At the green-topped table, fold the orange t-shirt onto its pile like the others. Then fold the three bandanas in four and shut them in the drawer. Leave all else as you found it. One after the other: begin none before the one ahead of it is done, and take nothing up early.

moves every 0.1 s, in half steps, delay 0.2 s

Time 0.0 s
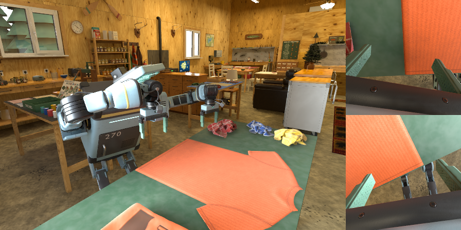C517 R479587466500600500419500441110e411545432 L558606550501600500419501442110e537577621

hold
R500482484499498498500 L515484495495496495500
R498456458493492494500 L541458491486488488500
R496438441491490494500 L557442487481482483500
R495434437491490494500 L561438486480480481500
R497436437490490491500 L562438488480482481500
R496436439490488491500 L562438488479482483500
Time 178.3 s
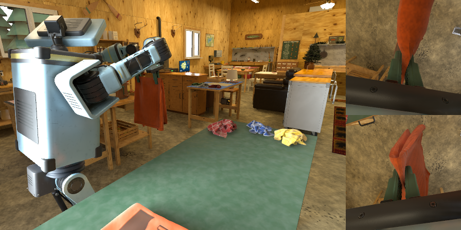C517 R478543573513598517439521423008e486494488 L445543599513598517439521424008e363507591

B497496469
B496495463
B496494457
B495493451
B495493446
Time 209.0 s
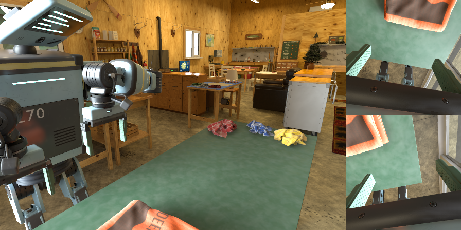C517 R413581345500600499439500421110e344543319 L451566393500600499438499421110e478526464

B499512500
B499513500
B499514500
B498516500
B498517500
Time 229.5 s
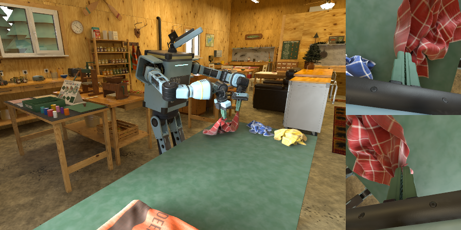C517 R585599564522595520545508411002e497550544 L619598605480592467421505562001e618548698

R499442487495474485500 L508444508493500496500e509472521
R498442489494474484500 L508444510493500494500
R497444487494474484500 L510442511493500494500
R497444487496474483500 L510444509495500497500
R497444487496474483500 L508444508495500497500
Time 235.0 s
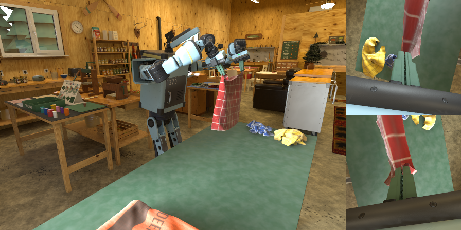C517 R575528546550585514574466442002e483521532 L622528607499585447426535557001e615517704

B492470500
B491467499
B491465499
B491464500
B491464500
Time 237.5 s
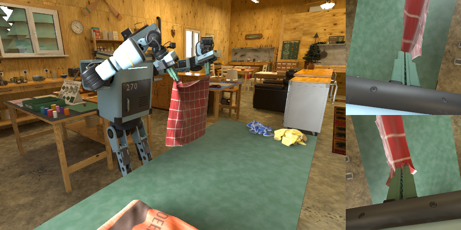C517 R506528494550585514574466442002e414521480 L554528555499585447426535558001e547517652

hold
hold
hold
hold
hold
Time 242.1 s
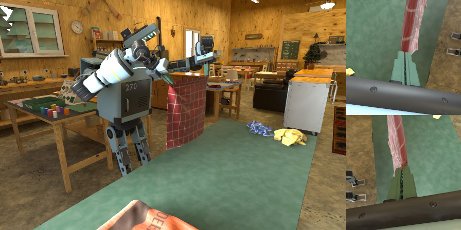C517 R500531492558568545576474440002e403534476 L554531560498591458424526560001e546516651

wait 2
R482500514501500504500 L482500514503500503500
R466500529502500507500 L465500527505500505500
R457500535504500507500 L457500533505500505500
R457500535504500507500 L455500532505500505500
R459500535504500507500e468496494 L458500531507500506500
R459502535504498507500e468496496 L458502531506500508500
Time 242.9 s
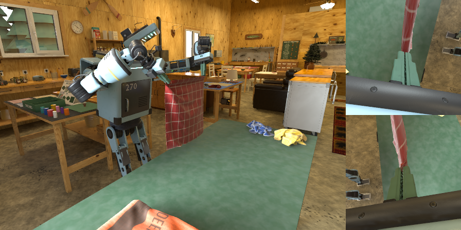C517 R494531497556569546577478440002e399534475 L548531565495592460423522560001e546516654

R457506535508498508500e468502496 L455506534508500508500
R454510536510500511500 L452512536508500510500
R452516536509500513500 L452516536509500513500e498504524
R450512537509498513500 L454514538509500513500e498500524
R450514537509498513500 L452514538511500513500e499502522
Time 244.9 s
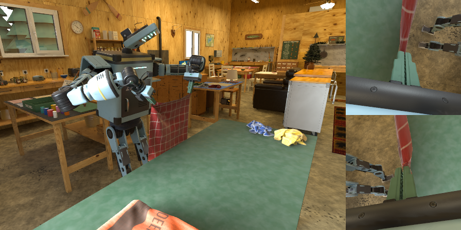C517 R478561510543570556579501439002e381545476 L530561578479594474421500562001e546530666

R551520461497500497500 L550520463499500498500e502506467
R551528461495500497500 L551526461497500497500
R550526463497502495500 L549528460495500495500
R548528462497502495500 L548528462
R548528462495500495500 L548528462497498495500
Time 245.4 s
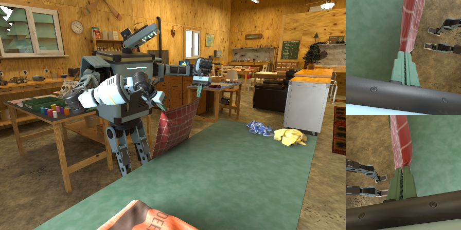C517 R493567499544571555579498439002e396548478 L546567566480594472421502562001e547532654

R550528463495500497500 L550528463496498493500
R550528463495502497500 L550528463496500493500
R548528462495502495500 L548528462495500495500
R543528465496500493500 L543526465495500495500
R540526469496500493500 L540526469494500492500
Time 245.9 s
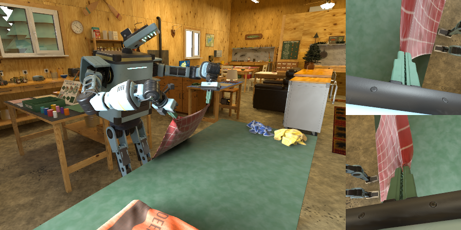C517 R505574489547571553579493439002e406550480 L558574557484594470421507561001e546535646

R540524469494500492500 L540526469492500490500e494502474
R540524469492502492500 L540526469494498490500
R542524469492502492500 L540522469494498490500
R540526469494500492500 L540526471494500492500
R540526469494500492500 L540526469494500492500
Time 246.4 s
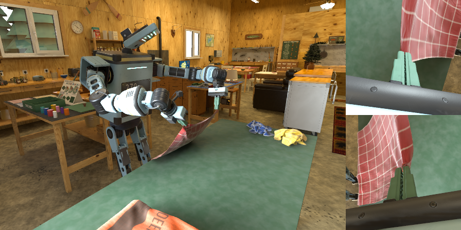C517 R518582479553570548578484439002e421550486 L571582546491593464422516561001e543537635

R538524470494500492500 L538522470494500490500
R523514483495500495500 L523514483
R508504494 L507504496
hold
R498500500 L498498500498498500500
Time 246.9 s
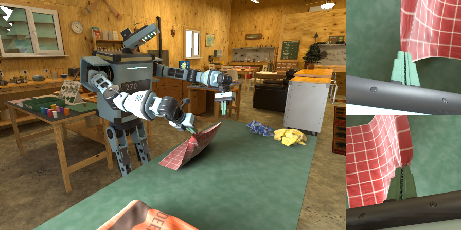C517 R526587473556569546577477441002e432548491 L579587540497592460424523560001e540539627

hold
L502502500500500500500
hold
hold
hold
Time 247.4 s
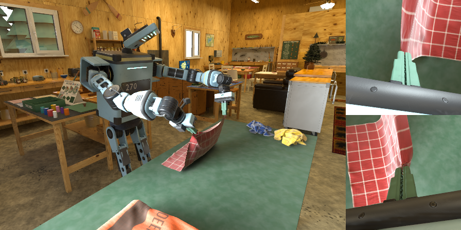C517 R526587472556569546577476441002e432548491 L579587540497591459423524559001e540539628

hold
hold
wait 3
R504514499496498493500 L498510501496498493500
R507530496491496487500 L495520503491496487500
R507538496489496485500 L495526505491494487500
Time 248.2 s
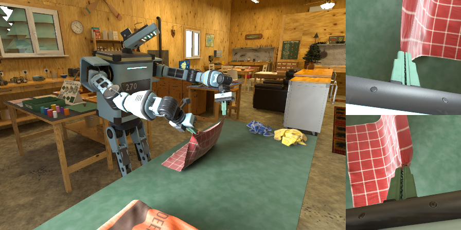C517 R526587472556569546577476440002e432548491 L579587540497591459423524560001e540539628

R509534496489494485500 L495522503489494485500
R510534494489494485500 L493524504489494485500
R509534496491496486500 L493524504491494487500
R509534496491496486500 L493524504491494487500
R509536496489494485500 L493524502489494485500e503512530
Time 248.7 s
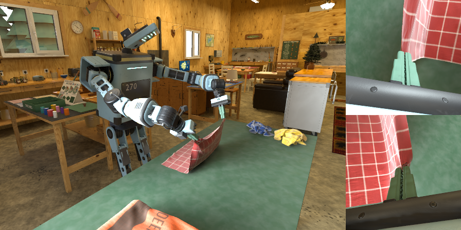C517 R528596471563565542575461447002e432553493 L577593541511587451425539553001e543544639

R507536496489494485500 L493524504489494485500
R507532496491494486500 L492522506491496487500
R493520502494498490500 L483516510494498492500
R480510514e439538473 L472508516
R468506515500500500500e431534471 L464504520
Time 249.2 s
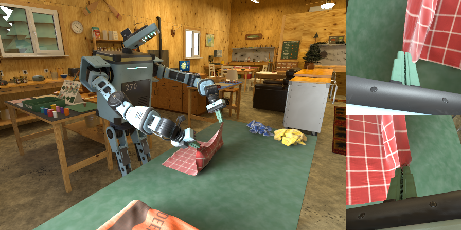C517 R531606470570559540571446455002e433558496 L575600542525579444428554544001e543549648

R467504519e442528478 L464506522
R468510521 L468512523
R473506518499500498500 L469508517499500498500
R474506514 L469510517
R474510514499500496500 L469512519499500498500
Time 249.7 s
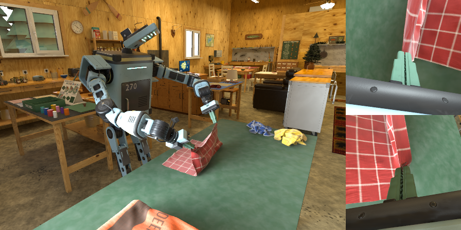C517 R523608474570559539571445456002e419565491 L567602547526579444429555544001e543551654

R475508517 L471510520
R473508516499498498500 L471512518500500498500
R474514514499498498500 L471516518499500496500
R476522515499500496500 L471526518
R476526513497500495500 L472532516497500497500
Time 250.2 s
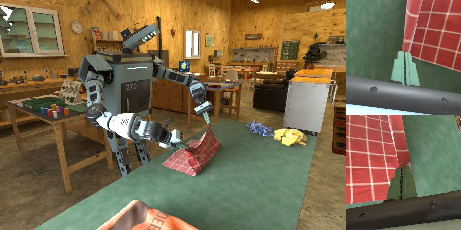C517 R516610479572558539570443457002e407570490 L558605552528577443430557543001e542553660

R476526515497500495500 L472530516497500495500
R476526515497500495500 L473530518497500495500
R476526515497500495500 L473530518
R476526513e471510501 L471532518499500498500
R476526513499500496500e473508502 L472532516497500495500
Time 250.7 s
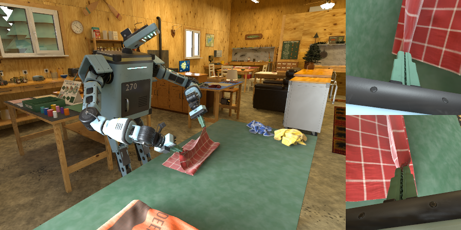C517 R509617483574556537567439458002e397576491 L550613558531574441432561541001e539560666

R478526513497502497500e472510504 L474530514499498496500
R481524512492504500500 L478528513501498494500
R483526510492506500500 L481530512501498494500
R485524511492506500500 L481530512501496496500
R483526510491508502500 L481530512501496496500e489516502
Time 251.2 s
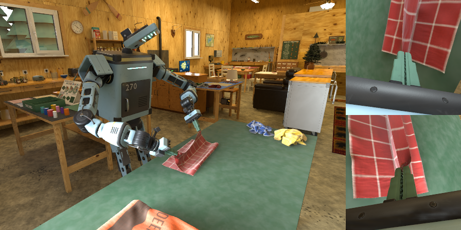C517 R503624486575556534566436459002e391577491 L543621561534573441434564541001e536565668

R483526510491508502500 L479530511501498494500
R483524510492506500500 L479530511501498494500
R481526510492506500500 L481530512501496496500
R488516505 L487518509
R495506503498502500500
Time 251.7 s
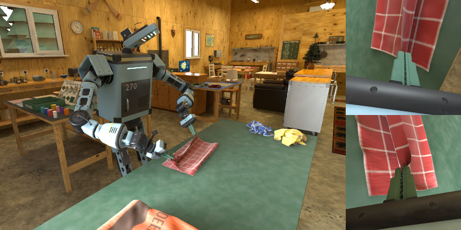C517 R498632490577559524563433461002e383579493 L537630565539572442436566539001e532572669

hold
L502502500
hold
L500500500
hold
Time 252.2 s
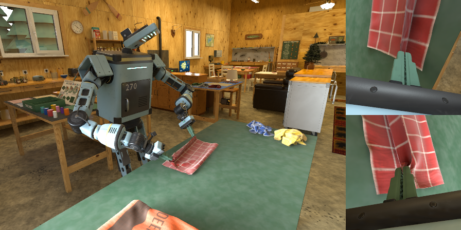C517 R497633490577559522563433461002e382579493 L536632566540571443436567539001e532572669

hold
R498506501494502501500 L495510503501498496500
R493514504490506500500 L490520506500496492500
R488516505490508500500 L487524509500496492500
R488512505490506500514 L487520509500498492515
R491504504 L490508508
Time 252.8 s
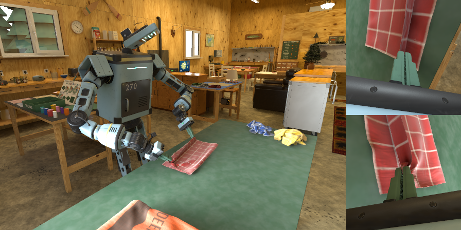C517 R496635491578561516561431462002e381579493 L534635567544570443439569538001e530576669

R493498504 L492498506
R495494503 L495494503
L495500503
R498500501
R495500505 L495500503
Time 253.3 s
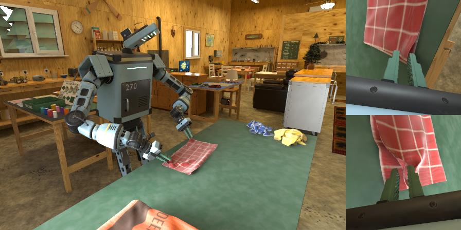C517 R494635492578561513561430464016e378579493 L533636568546569444440571537016e528577670

R486500509500502502500 L483500510502498500500
R474502514499504504500 L469500517503498503500
R469502517499506506500 L464500522503498503500
R471500518498506508500 L466500523504498501500
R471500518496504507500 L466502521505498503500e497504503
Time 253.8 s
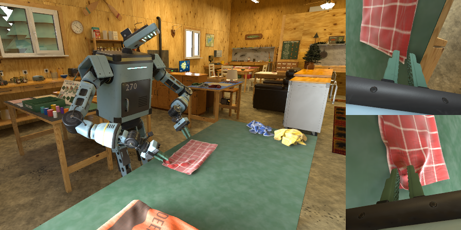C517 R489636495577563511562431462016e374579494 L527636572546570445439569538016e527578672

R473498516498504508500 L467500519505498503500e498502500
R483492512499506512500 L479490511509496506500
R495482503500508518500 L493482502512496511500
R500480500501508521500 L500480498513496513500
R502478499499508520500 L500478498513496513500
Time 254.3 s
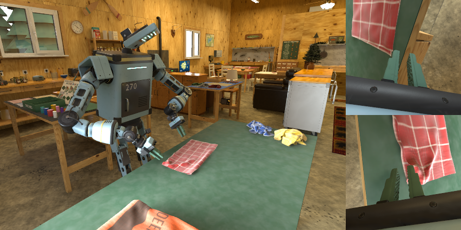C517 R484634499571570506566436460016e369580495 L520634576544575451435564540016e527578672

R500478500499508522500 L500478500515498514500
R500478502501508523503 L502478500513498513503
R496476499501510521500 L512476503511496513500
R493476496502514519500 L521474507512496511505
R491474494500516518500 L529472509512496511500
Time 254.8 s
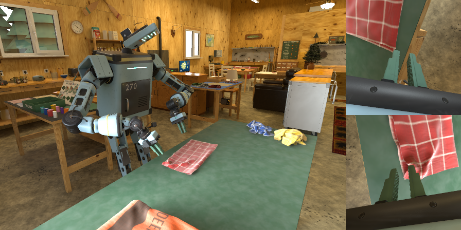C517 R484628498556583501574451454019e376579493 L521628576535586462426550545019e531574667

R491474494499516520504 L529474509512496511500
R491474494501516521500 L529474507512494511500
R491474496502516519500 L527474507512496511505
R491474494500516518500 L527474508512496511500
R491474494499516520505 L527472508512496511500
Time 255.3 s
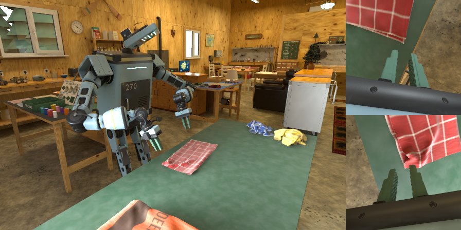C517 R481621497539592494574465442023e383577491 L528621578527593474420536547025e535568666

R491474496501518521500 L527472508512496511500
R491472496502518519500 L527474507512496511505
R491472496502516519500 L527474508512496511500
R491474496500514518500 L523474508510496511500
R495484497499508512500 L514484503507496506500
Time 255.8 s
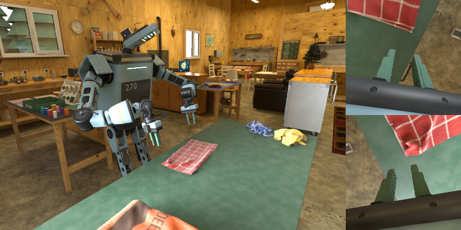C517 R479613495521597490569478430028e392575490 L536614580517597485415522547031e538562664

R498496500499504504503
L500500500500500500500
hold
hold
hold
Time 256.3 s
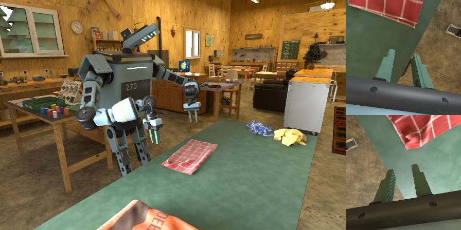C517 R477611495513599489566483427031e396573489 L538611581514598490413517546031e540560663

R505502503501486502500 L490502498500490502503
R510502509503472505504 L481502493498478501504
R512502511502468507500 L477502492496474501500
R512504509501468506503 L477504494497474503503
R512504511501468504500 L477504494497474503500
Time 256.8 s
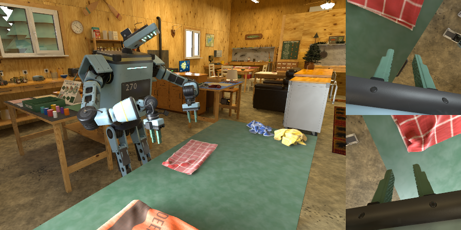C517 R479611496512599492575486436035e397573489 L535611580514598490409517537035e539561662

R512502511501468504500 L477502492497476503500
R512502509501470506500 L477502492495476503500e498506491
R512504509501470506505 L477504492495474503505
R512504511501468504500 L479504495497474503500
R512502509501468504500 L477502494497476503500
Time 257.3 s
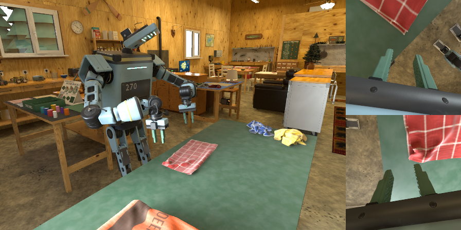C517 R482612499508600496592491461043e403571489 L529612578514598489402515513042e538564659

R510502509502470507500 L477502494498476501500
R510502511502470507505 L477502492498474501505
R512502511501468504500 L477502492495474503500
R512502509501468504500 L477504494495474503500
R512502509501470506500 L477504494497476503500
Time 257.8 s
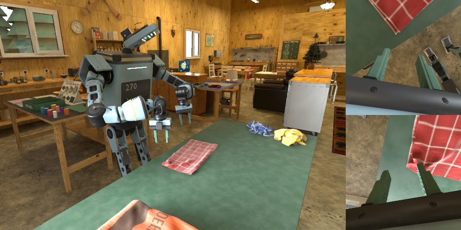C517 R485613502503600499599497490048e408569489 L523613576514598490402513488048e536568656

R512504511501470506500 L475504492497476503500
R518508519503470505500 L469506484496476501500
R526510529505470503503 L463508475494476499503
R529510532507472504500 L459510472494478499500
R529510532507472504500 L459512472494478501500
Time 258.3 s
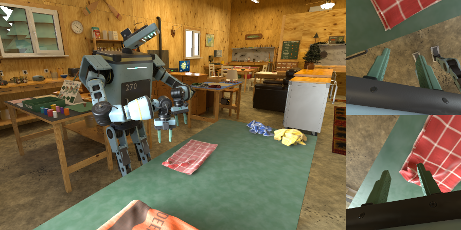C517 R490614506498600502598502519048e415567491 L515614573515598489407510465049e532573652

R529512532505472503500 L459512474494478501500
R529512532505472503500 L459512474494478499500
R529510532507470504500 L459512472494478499500
R529512532507470504500 L461510472494478499500
R529512532505472503500 L459512474494478501500
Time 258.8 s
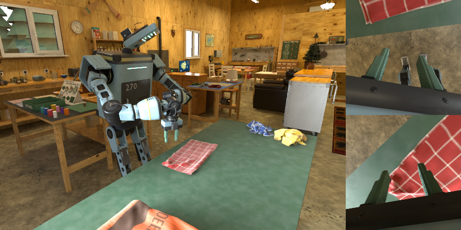C517 R499617515492599507588503548051e427567498 L503617565518597486418507443051e524581640

R529510532505472503500 L459512474494478501500
R527510531505472503500 L459510474494476499500
R527510531505472503500 L459510472494476499500e468514463
R529512532507472504500 L459512472494478499500
R530510530507472504500 L461512472494478501500
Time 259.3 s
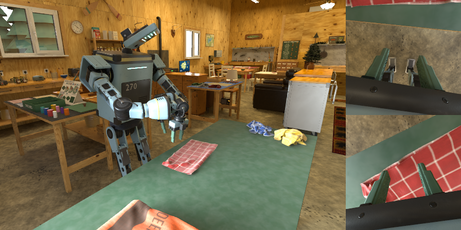C517 R506620523487599510573503568051e436566504 L493620558521597485431504428051e516586633

R529512532505470503500 L459510474494478501500
R526510529505472503500 L461508474494480499500
R516506518504484501500 L477506484496488499500
L493502496
hold
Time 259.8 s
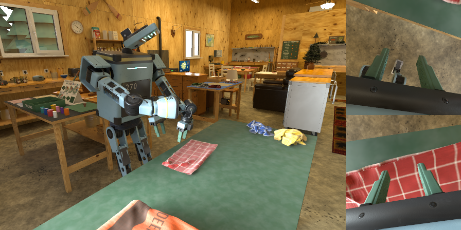C517 R514623531480597512553500585051e448563515 L482623551525596485447500415051e506590624

L500500500500500500500
B501500500
B509500500
B523500500
B538500499
B549500499
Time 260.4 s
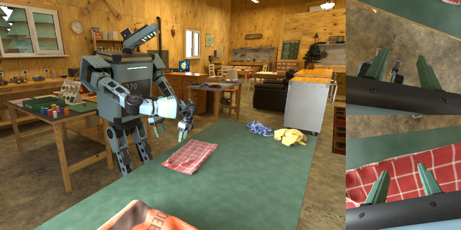C517 R514623531481597512552500585051e449563515 L482623551525596484447500415051e506591623

B555499499
B554499499
B547499499
B535500499
B520500500
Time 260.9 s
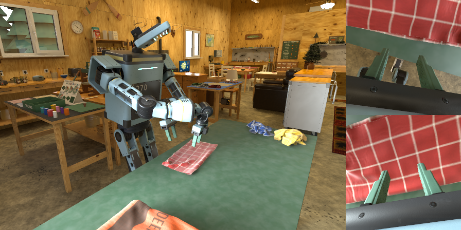C517 R535624514481597512553500585051e469563499 L503623534525596485447500415051e526590607

hold
hold
L495498503
hold
hold
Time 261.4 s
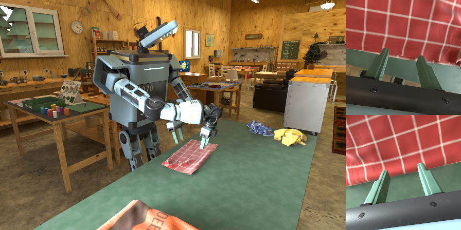C517 R542623508481597512553500585051e477563493 L510623528525596484447500415051e534591600

hold
hold
hold
hold
hold
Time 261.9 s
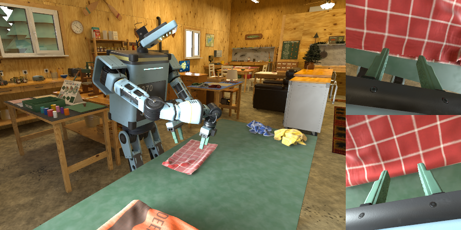C517 R542623508481597512553500585051e477563493 L511623528525596484447500415051e534591600

R498518501 L504518499
R495538505 L507538498
R492546506 L507546496
R495542505 L508544494
R495544505 L508542494
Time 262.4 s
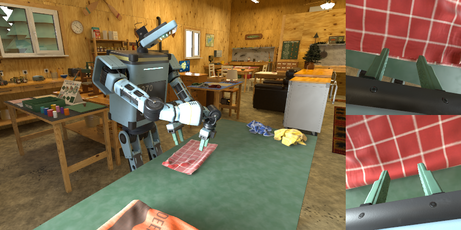C517 R542629508481597512553500585051e476565494 L512629527525596485447500415051e534592602

R495540505 L507540496
R497524503 L504524499
R500508500 L502508500
R500500498 L500500500
hold
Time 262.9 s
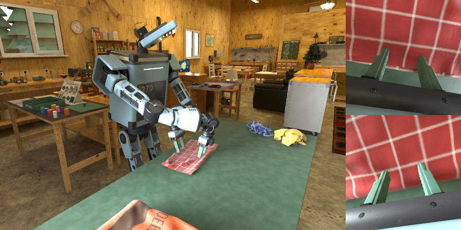C517 R540638509481597512553500585051e476568497 L513638526525596485447500415051e533593603

hold
R500502500 L500502500
R500504500 L500504500
R500506500 L500506500
R500506500 L500506500
R500506500 L500506500
